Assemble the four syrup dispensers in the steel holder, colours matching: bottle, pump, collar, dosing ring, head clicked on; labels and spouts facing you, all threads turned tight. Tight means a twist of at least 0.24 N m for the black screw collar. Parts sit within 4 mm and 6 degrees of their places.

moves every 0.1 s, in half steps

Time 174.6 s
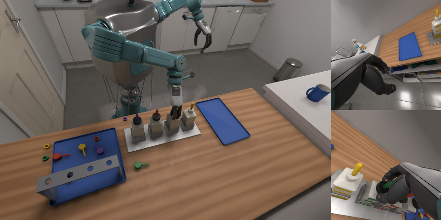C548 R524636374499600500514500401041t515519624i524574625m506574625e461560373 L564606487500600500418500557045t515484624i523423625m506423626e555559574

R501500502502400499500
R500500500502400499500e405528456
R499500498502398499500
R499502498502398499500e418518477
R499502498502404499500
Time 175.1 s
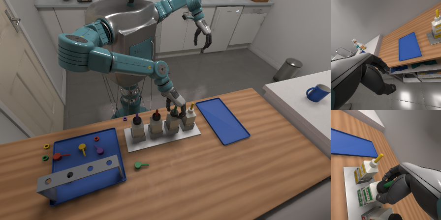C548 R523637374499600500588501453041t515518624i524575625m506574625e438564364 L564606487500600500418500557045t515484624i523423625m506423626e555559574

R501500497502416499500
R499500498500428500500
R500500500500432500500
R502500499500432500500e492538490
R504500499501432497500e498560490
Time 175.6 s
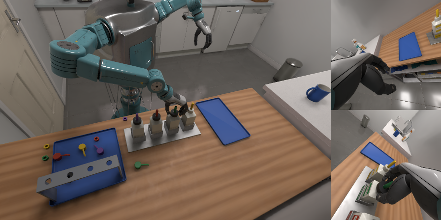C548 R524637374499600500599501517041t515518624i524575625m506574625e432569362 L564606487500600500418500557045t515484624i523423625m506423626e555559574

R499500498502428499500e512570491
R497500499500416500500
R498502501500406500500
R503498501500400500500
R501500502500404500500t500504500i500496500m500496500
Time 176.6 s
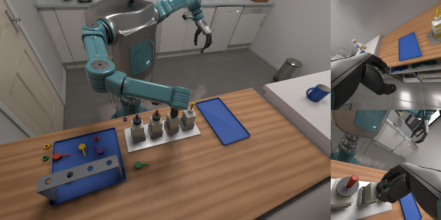C548 R524637374499600501527499596033t515521625i524569626m507570625e453584365 L564605487500600500418500557045t515484624i523423625m506423626e555559574

Rt501507498i499498499m500497498
Rt501512498i499497499m500495499
Rt501509498m500496499
R500500500498528501500t501515497i499493499m500493498
R500500500498574501500t502522494i499489497m499489496e425488478
R497500499500600500500t502525493i498487497m499487496
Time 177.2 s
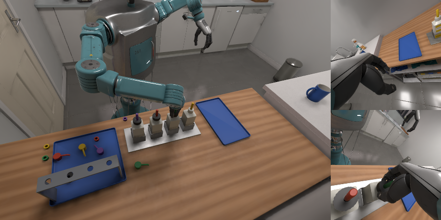C548 R524637374499600500559501581029t515524624i524568625m506569625e446583363 L564606487500600500418500557045t515484624i523423625m506423626e555559574

R497500499499604498500t503528491i498486496m499486495
R500500500499598498500t503532488i498484495m500484494e432464492
R500500500500588500500i498484495
R500500500500578500500
R501500502500576500500
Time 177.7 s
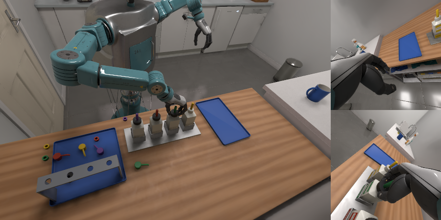C548 R524637374499600500599501513028t515525624i525568625m506568625e431575361 L564605487500600500418500557045t515484624i523423625m506423626e555559574

R501500502500576500500e498492501
R500500500500578500500
R500500500500586500500
R502500499499596498500
R502500499497606499500
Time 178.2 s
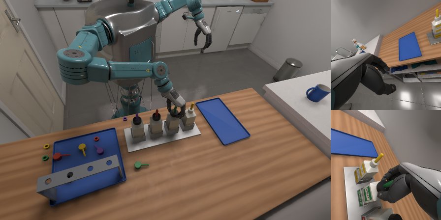C548 R524637374500600500579501438028t515525624i525568625m506569625e436574361 L564605487500600500418500557045t515484624i523423625m506423626e555559574

R502498499498610501500e592492520
R502498499500602500500
R500498500500582500500
R498500501499564503500e558498522
R500500500499556503500
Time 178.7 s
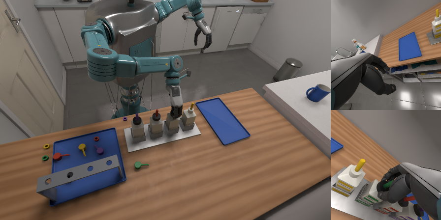C548 R524637374499600500513500401028t513525624i525568625m507569625e455574367 L564605487500600500418500557045t515484624i523423625m506423626e555559574

R500500500498554501500t506531488
R500500500500556500500e543502522
R500500500500556500500e542490524
R500500500500556500500e541476529
R498500501500556500500t512532489m498482493e540470531
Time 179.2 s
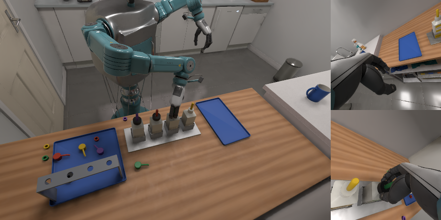C548 R524637374500600500463500407027t507526623i525566625m507570625e467572373 L564605487500600500418500557045t515484624i523423625m506423626e555559574

R498500501500556500500e539474532
R498498501500548500500t517532489e534486527
R498498501501536502500t519532488
R498500501500492500500t521532488
Rt522533488i496487496
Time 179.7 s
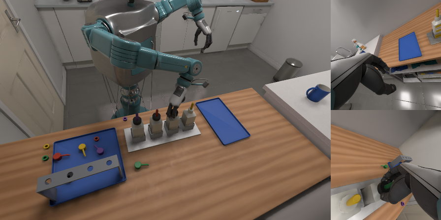C548 R524637374500600500446499416027t507526623i526566625m506569625e472568377 L564606487500600500418500557045t515484624i523423625m506423626e555558574

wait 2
R500500500t520533487i496485495
hold
Rt514524493i497489497m500488495
R500498500t505507499i499497499m500496499
Rt500499500i500501500m500501500
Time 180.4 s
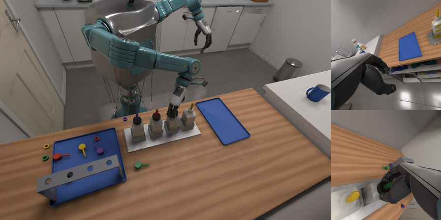C548 R524637374500600500447500415029t507524624i525568625m506569626e471568377 L564606487500600500418500557045t515484624i523423625m506423626e555558574

R500496500t500499500i500501500m499501500
Rt501499500i500502500m499502500
R500496500t501498500i500502500m500502500
R500494500t501496500i500504500m500504500
R500482500t504492500i500508500m500506500
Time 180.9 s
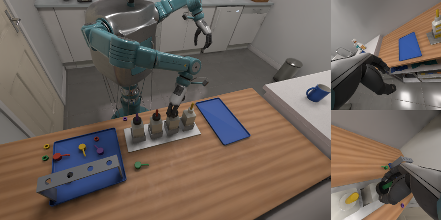C548 R524635374500600500446500416037t508520624i525572625m506574626e471567377 L564605487500600500418500557045t515484624i523423625m506423626e555558574

R491464499500498500500t505495500i499505500m500504499e488470498
R462436498500490500500t505498500e457442489
R429420494500482500500t504501501m501500500e421434473
R402432481500476500500
R388458467501472502500
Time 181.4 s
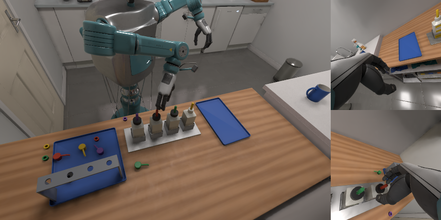C548 R508619371501600499459500409044t514517625i524576625m507576625e455555372 L564605487500600499418500557045t515484624i523423625m506423626e555559574

R384486456503472501500
R383504449503472501500
R386518446501472502500
R388528445498472501500
R390536445500472500500
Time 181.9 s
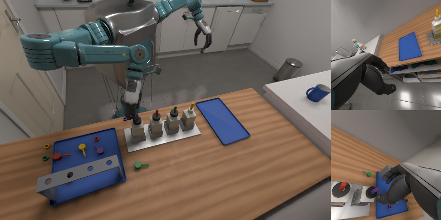C548 R477623358501600500485500401044t515517625i524576625m507576625e415565363 L564606487500600499418500557045t515484624i523423625m506423626e555559574

R394542443501472502500
R397548442501472502500
R398552439500472500500e366608575
R398554437500472500500e385594591
R398556437498474501500
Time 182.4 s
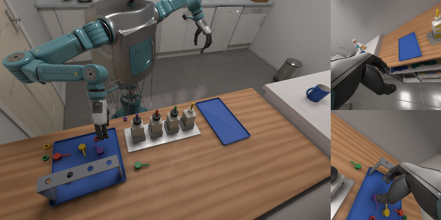C548 R450636341501600501511501401044t515517625i524576625m507576625e377592379 L564605487500600499418500557045t515484624i523423625m506423626e555558574

R405560439498472501500 L500500500
R408564435499472503500
R411564434500472500500e464526557
R413568433500472500500e477516539
R419570431500470500500e490504517
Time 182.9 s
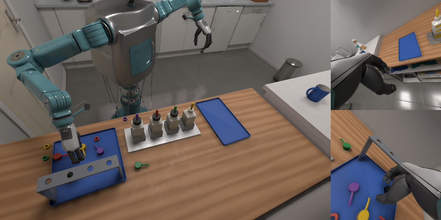C548 R426653324500600501536501407044t515517625i524576625m507576625e365601397 L564605487500600500418500557045t515484624i523423625m506423626e555559574

R427568434498472501500e501498497
R450550451497482499500
R471530471498490501500
R484516482498492501500
R490512487498494501500
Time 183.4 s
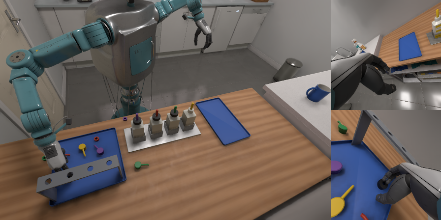C548 R415663314500600501548500412044t515517625i524576625m507576625e366601395 L564605487500600500418500557045t515484624i523423625m506423626e555559574

hold
R499502498
hold
hold
R506504489500498500500
R513510478
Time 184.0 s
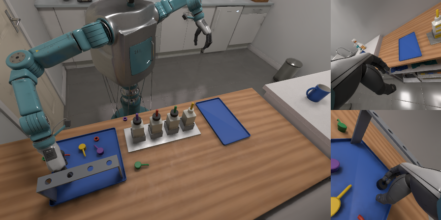C548 R416665312500600500550500413044t515517625i524576625m507576625e366600393 L564605487500600500418500557045t515484624i523423625m506423626e555559574

R517514472500498500500
R515516473
R509518484
R502518495t500504500i500498500m500497500
R500514500t500506500i500495500m500495500
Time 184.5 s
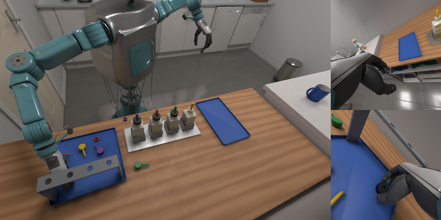C548 R418669308500600500550500413042t515518625i524576625m507576625e371599387 L564605487500600500418500557045t515484624i523423625m506423626e555559574

R500510500m500495500
Rt500505500i500496500m500495500
Rt500505500i500496500m500495500
Rt500500499i500496500m500499500
Ri500496500m500500499
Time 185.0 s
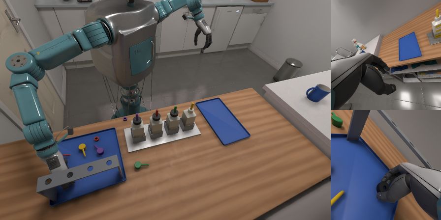C548 R418670307500600500550500413032t515523625i524569625m507571626e371599387 L564605487500600500418500557045t515484624i523423625m506423626e555559574

Rt500505499i499500500m500498499
Rt501511499i500499500m500495499
R501500502t501513498i500498499m500494499
R506496509500496500500i500496499e495506509
R516490519500490500500m499493498e492506512
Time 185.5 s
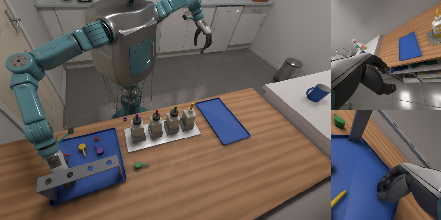C548 R419670309500600500552500415030t515525624i524569625m507571626e371599387 L564605487500600500418500557045t515484624i523423625m506423626e555559574

R546482546500476500500t501510498e489506515
R574478572500460500500e487500516
R591470578500452500500e495496504
R598464573502452499500t500512498i499495499m500492498e506490489
R603458565502452499500t500513497i499494499e518482474
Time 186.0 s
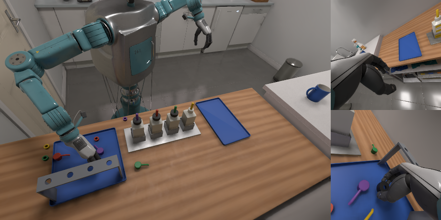C548 R440662326500600500579500439030t515524625i524569625m506570626e369599389 L564605487500600500418500557045t515484624i523423625m506423626e555559574

R605456558502450499500t500514497e526468462
R607452552502450499500m500492497e537456451
R607450548502452499500e551452443
R608448545502452499500
R609448543499452498500
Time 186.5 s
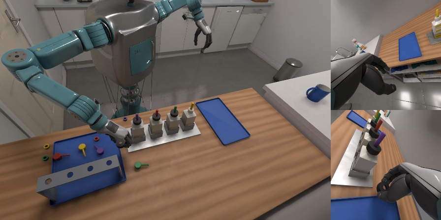C548 R469649340499600500598501481030t515525625i524568625m506570625e381588376 L564605487500600500418500557045t515484624i523423625m506423626e555558574

R608448539499452498500
R608446539502452499500
R610446538502452499500
R610448538500452500500
R609448541500452500500e611456471
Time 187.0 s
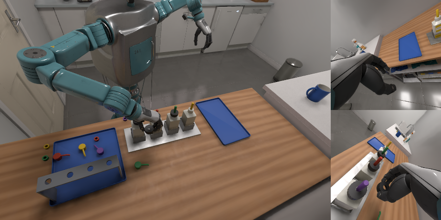C548 R498634350499600500597501525030t515525625i524568625m506570625e406577363 L564605487500600500418500557045t515484624i523423625m506423626e555558574

R608450543499452498500e618460483
R606452546499452498500
R608454550502452499500
R606458555502452499500
R602464563499452498500e629486526
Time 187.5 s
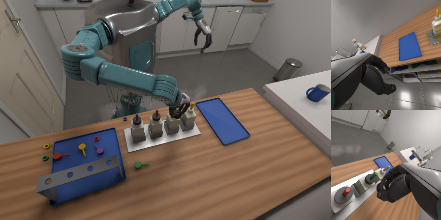C548 R527622363500600501576500565030t515525625i524568625m506570625e439571362 L564605487500600500418500557045t515484624i523423625m506423626e555559574

R597472576497452499500
R588478581500456500500
R562490564500468500500
R535498540499480498500
R516500524499488498500
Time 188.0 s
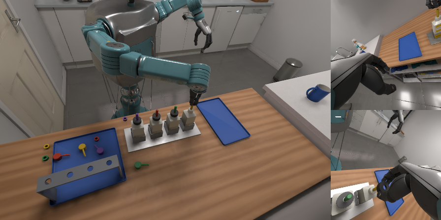C548 R544619380500600500552500585030t515525625i524568625m506570625e465570372 L564605487500600500418500557045t515484624i523423625m506423626e555558574

R509500518500492500500
hold
R503502503
R499500498500500500500
hold
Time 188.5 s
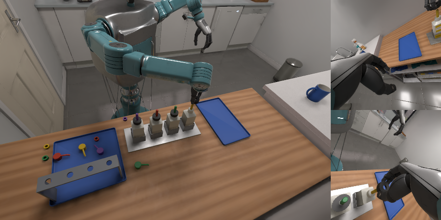C548 R545619381500600500550500587030t515525625i524568625m506570625e467571373 L564605487500600500418500557045t515484624i523423625m506423626e555559574

R500504500
R498522501e495502498
R494538502
R494536502
R498532501
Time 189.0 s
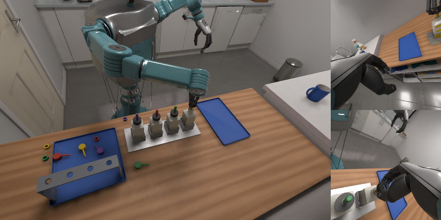C548 R544625381500600500550500587030t515525625i524568625m506570625e466573372 L564605487500600500418500557045t515484624i523423625m506423626e555559574

R500538500
R502550499
R502542499t499514496
R500526500
R501510502
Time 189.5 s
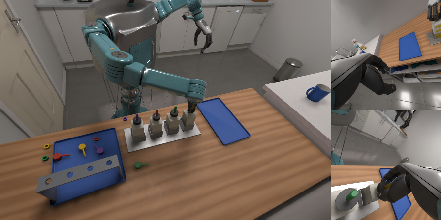C548 R544635381500600500550500587029t514525624i524568625m507570625e466578372 L564605487500600500418500557045t515484624i523423625m506423626e555559574

R500504500
R500502500
hold
R500502500500506500500t501513497
R500502500498540501500e465476482
R499502498498578501500
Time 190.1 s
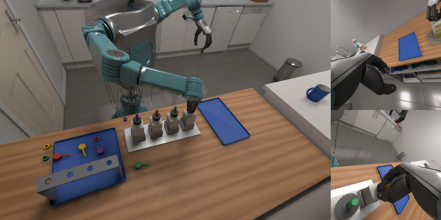C548 R544635382500600499566501575030t514524624i524568625m507570625e464576370 L564605487500600500418500557045t515484624i523423625m506423626e555559574

R497502499500592500500t501512498i500496499
R499502498502590499500e460428497 Le500500500
R500502500502576499500
R500502500500558500500
R500502500500548500500
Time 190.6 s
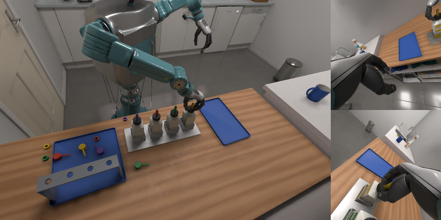C548 R544635382500600500599500516030t514524625i524568625m507570625e455559370 L564605487500600500418500557045t515484624i523423625m506423626e555558574

R499502498500546500500
R499502498501544502500e525444542
R497502499501546502500e517472526
R499502498500550500500e510488513
R499502498500550500500e508502503
